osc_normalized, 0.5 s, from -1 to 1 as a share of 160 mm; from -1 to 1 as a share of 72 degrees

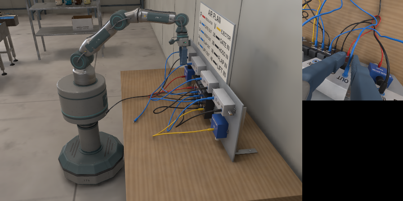R 691 -254 1033, 4 -25 -97, -9 96 -26, 20. Base. Camera 486 -1783 1663, 1 87 -50, 100 -1 -1

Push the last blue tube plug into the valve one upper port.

[-0.578, -0.370, 0.208, 0.057, -0.007, -0.188, 0.02, -0.003, 0.000, -0.001]
